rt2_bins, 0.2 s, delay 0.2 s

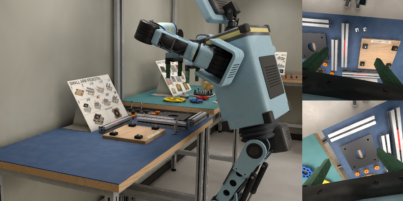R 386 -195 249, 0 0 -100, 0 100 0, 110. L 358 70 306, 0 0 -100, 0 100 0, 110. Base. Camera -666 1822 525, 55 -82 -17, -83 -56 1

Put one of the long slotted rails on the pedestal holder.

0 128 128 128 128 128 128 0 128 128 128 128 128 128 0 130 133 125
